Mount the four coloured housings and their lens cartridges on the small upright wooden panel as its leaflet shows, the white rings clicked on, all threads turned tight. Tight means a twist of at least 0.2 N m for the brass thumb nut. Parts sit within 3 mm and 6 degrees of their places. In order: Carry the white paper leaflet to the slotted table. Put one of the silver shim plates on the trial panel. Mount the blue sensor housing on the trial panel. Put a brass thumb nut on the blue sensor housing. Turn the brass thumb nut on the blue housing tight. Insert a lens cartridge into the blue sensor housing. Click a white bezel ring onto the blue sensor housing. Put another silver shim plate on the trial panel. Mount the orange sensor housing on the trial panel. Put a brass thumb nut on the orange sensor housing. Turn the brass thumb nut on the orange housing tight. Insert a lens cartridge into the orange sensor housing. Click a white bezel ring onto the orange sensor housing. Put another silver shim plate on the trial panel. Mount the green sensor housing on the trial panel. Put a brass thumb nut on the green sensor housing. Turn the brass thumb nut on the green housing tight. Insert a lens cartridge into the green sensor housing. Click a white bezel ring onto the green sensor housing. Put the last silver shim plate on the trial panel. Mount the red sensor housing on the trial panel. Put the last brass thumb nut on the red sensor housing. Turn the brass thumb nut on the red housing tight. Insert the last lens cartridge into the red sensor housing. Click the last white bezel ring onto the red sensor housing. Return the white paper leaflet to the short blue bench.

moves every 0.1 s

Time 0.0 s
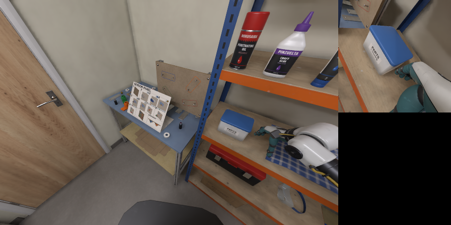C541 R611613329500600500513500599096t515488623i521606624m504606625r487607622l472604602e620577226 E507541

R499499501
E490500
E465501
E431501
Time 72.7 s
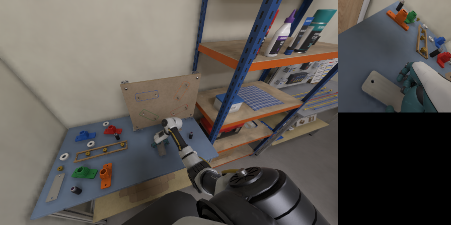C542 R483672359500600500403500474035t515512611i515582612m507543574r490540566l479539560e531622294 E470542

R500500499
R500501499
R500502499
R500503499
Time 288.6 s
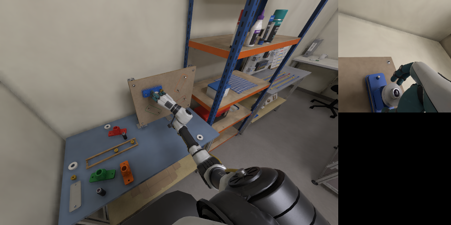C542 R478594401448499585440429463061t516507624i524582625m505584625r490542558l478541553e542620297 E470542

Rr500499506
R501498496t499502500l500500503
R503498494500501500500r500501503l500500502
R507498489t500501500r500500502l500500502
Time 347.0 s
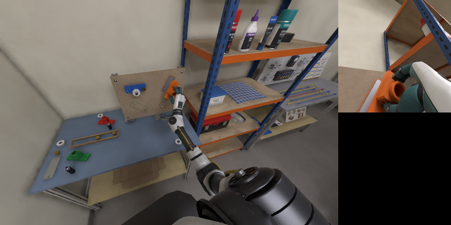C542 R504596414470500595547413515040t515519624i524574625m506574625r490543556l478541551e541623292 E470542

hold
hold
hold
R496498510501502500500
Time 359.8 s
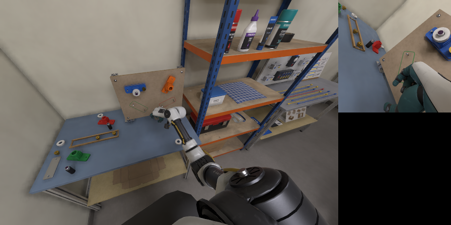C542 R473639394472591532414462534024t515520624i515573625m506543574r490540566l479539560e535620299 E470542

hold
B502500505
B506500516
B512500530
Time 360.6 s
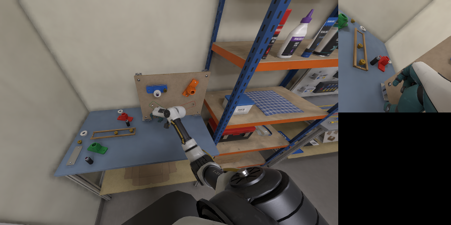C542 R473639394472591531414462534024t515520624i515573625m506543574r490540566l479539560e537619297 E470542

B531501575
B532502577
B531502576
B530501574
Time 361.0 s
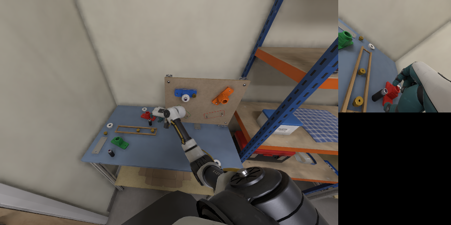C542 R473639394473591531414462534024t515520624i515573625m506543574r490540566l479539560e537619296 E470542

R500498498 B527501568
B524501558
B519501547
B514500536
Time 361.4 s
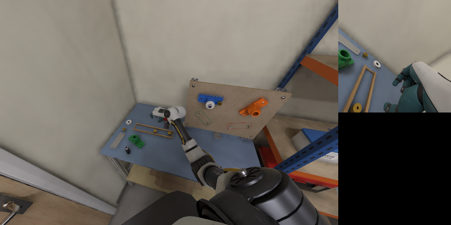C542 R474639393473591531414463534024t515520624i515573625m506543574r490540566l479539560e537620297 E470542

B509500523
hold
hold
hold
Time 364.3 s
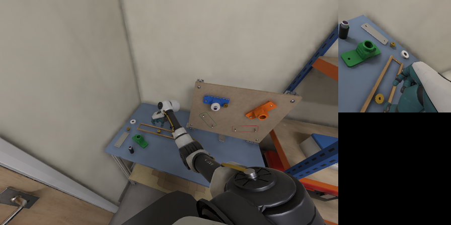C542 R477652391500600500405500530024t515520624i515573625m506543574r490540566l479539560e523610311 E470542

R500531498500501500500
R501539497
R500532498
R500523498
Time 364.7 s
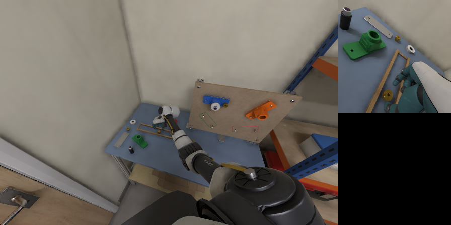C542 R477665391500600499405500531024t515520624i515573625m506543574r490540566l479539560e522610310 E470542

R499514499
R500505499
hold
hold
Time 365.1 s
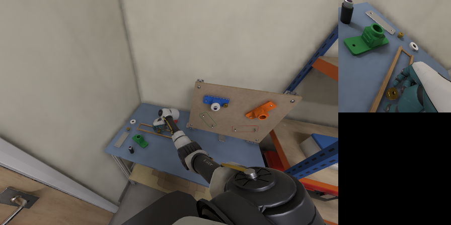C542 R478670391500600500405500531024t515520624i515573625m506543574r490540566l479539560e521610310 E470542

hold
Rt500506500i500496500
hold
Rt500506500i500496500
Rt500504500i500496500
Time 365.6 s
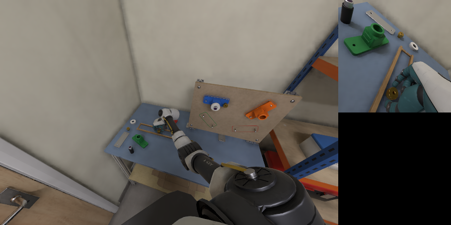C542 R478670391500600500405500531016t515525624i515570625m506543574r490540566l479539560e521610310 E470542

Rt500504500i500496500
Rt500504500i500496500
Rt500504500i500496500
Rt500499500i500496500
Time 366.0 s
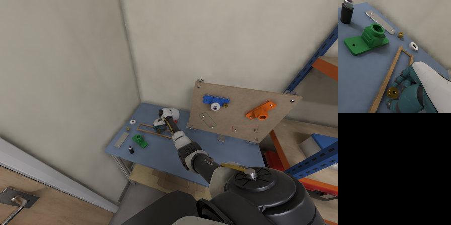C542 R478670391500600500405500531011t515529625i516566626m506543574r490540566l479539560e521610310 E470542

Rt500504499i500496499
Rt501514496i502488496m500500497r500500498l500500498
Rt502523492i503480493r500500497l501500497
Rt502524491i503479492m500500497r500500497
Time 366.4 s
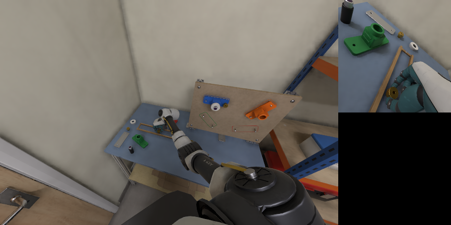C542 R478670391500600500405500531008t516531624i516564625m506544572r490540564l479539557e521610310 E470542

Ri503478492m500500497r500500497l501501497
Rm500500497r500500497
Rt502522492m500500497r500500497l500500498
Rm500500497r500500497l500500498
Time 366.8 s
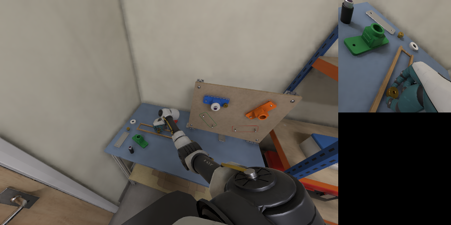C542 R478670391500600500405500531008t516531624i516564625m506544568r490540560l479540555e521610310 E470542

hold
Rm500500497r500501497l500501498
R499490499
R499477499m500500497l500501498
R501470497502503500500m500501498r499501499
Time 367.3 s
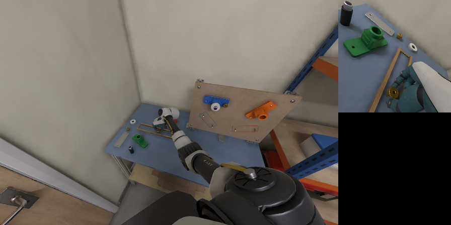C542 R477666391500600500405500531008t516531624i516564625m506544564r490541557l479541552e521610310 E470542

R505475492506508501500
R508484487508512502500
R510488484508516504500r500501499l500501500
R510488485507518505500
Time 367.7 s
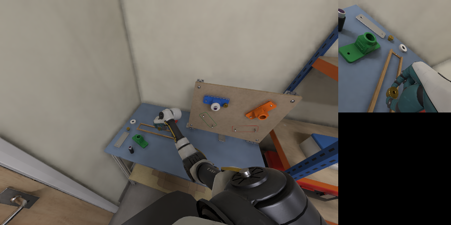C542 R480659388498600509410494544008t516531624i516564625m506545563r490542557l478541551e528619300 E470542

R510487485506518507500
R511485486506518508500
R512484486506518508500
R512483487505517509500
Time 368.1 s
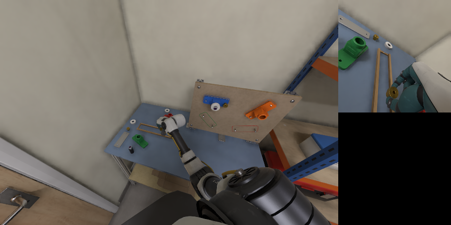C542 R484654383491598518425481564008t516531624i516564625m506545563r490542556l478542551e534625287 E470542

R512481488505517510500
R513480488505517511500
R513478489505516511500
R514477489504515512500
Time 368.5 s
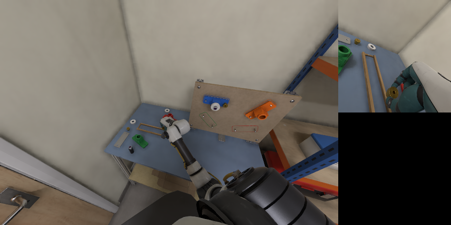C542 R489646379482595528445467577008t516531624i516564625m506545563r490542556l478542551e540629277 E470542

R514475490504515513500
R514473490505515513500
R514471491505514514500
R514470491505513514500
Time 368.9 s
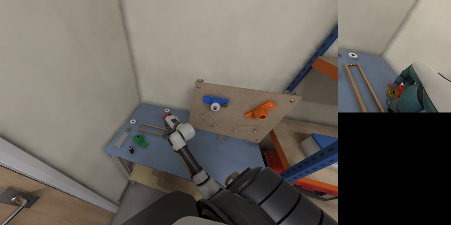C542 R494636376472588538468455583008t516531624i516564625m506545563r490542556l478542551e547629269 E470542

R514469492505513515500
R514467493506512515500
R514465495506512516500
R510470496505509513500
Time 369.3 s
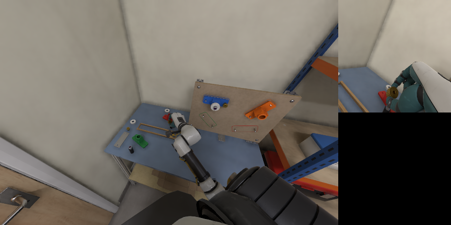C542 R500623374462578549492444583008t516531624i516564625m506545563r490542556l478542551e554629264 E470542

R504483498
R500494499
hold
hold
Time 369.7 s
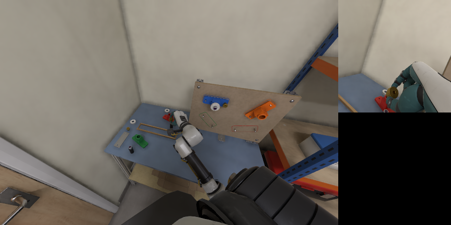C542 R501619374459575553499442582008t516531624i516564625m506545563r490542556l478542551e556628263 E470542

hold
hold
R499500500
hold
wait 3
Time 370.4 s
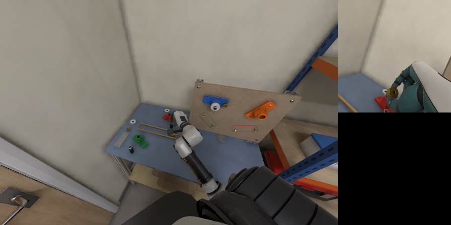C542 R501620374459575553499442582008t516531624i516564625m506545563r490542556l478542551e556628263 E470542

B500500495
R499499500 B500500485
B500500473
B500500462
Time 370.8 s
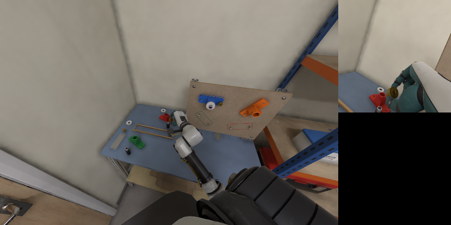C542 R501620374460575553499442582008t516531624i516564625m506545563r490542556l478542551e555628264 E470542

B500500452
B500500442
B500501435
B500501428
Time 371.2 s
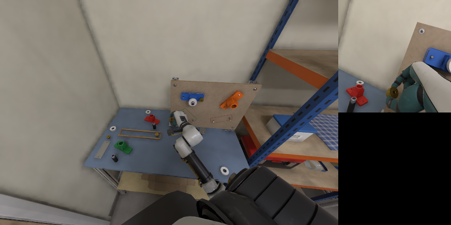C542 R501620374459575552499442582008t516531624i516564625m506545563r490542556l478542551e555628265 E470542

R498498499 B500500423
B500500420
B500501419
B500501420
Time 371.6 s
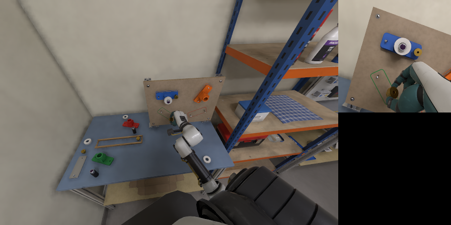C542 R501620374459575552499442582008t516531624i516564625m506545563r490542556l478542551e554628265 E470542

B500500421
B500500425
B500500429
B500500437
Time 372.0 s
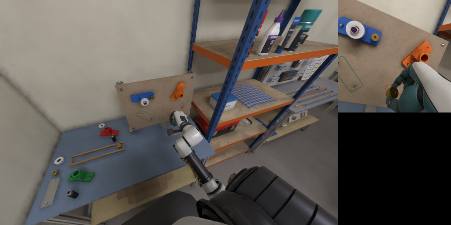C542 R501620374459575552499442582008t516531624i516564625m506545563r490542556l478542551e555628265 E470542

Rt501521493i504477491 B500500444
B500500454
B500500464
R498499500500501500500 B500500475
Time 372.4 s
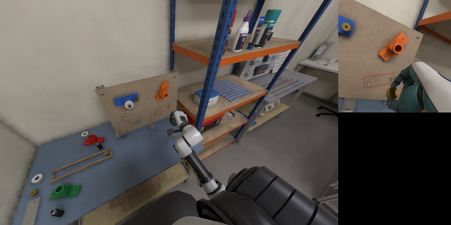C542 R501620374459575553499442582008t514531624i518564625m506545563r490542556l478542551e555628264 E470542

Rt504522492 B500501487
hold
hold
hold
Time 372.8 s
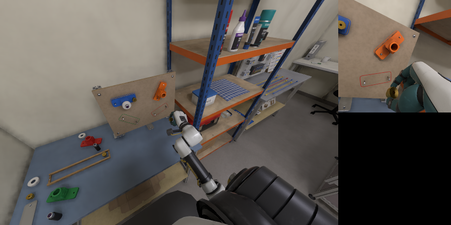C542 R501620374460575553500442582008t514531624i518564625m506545563r490542556l478542551e555628263 E470542

hold
hold
R504484499503504506500
R510470500505507512500t505523492
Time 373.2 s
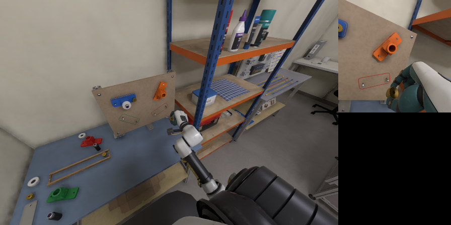C542 R502618374459573554502442581008t514531624i518564625m506545563r490542556l478542551e555628263 E470542

R512461501507509516500
R511462503507509517500
R508465505507508517500
R506468508506508517500
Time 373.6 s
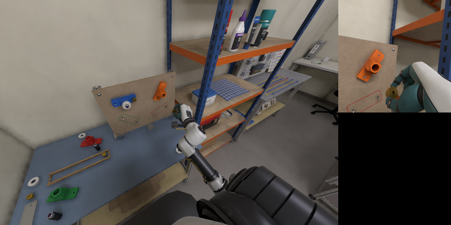C542 R506602376450556566527438573008t516531624i518564625m506545563r490542556l478542551e562626266 E470542

R503472509505508518500
R502476509504508519500
R500480509504507519500
R499482510503507519500
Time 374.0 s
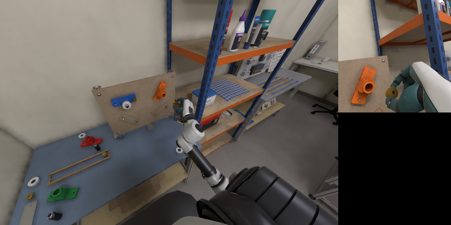C542 R507593380446539574550443566008t516531624i518564625m506545563r490542556l478542551e561626269 E470542

R498485511503507519500
R497487511502507519500
R496489511502507518500
R495490512501506519500t505523492
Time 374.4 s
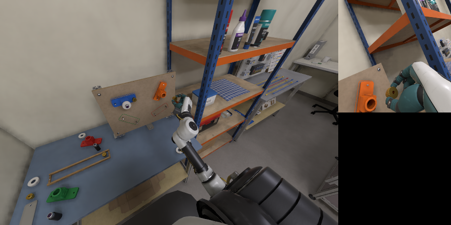C542 R507588384445525580566455560008t516531624i518564625m506545563r490542556l478542551e552628272 E470542

R494492513501506519500
R493493514501506519500
R492494515502507519500
R490495517502506518500
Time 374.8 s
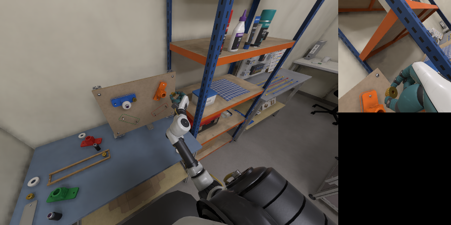C542 R505585391448507585582475552008t518531624i518564625m506545563r490542556l478542551e541629276 E470542

R488497521501505515500
R486498524500503510500
R490498517500501505500
R495498508
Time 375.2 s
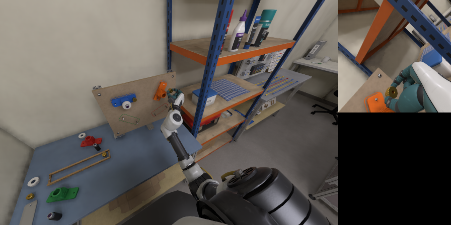C542 R501585399451500587586486549008t519531624i518564625m506545563r490542556l478542551e532627283 E470542

hold
hold
hold
R499498498t501523492
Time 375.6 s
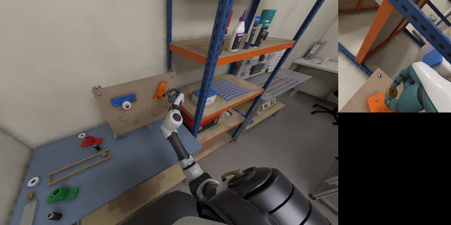C542 R501584399450500587586486549008t519531624i518564625m506545563r490542556l478542551e532627283 E470542

hold
hold
hold
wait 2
R500497498
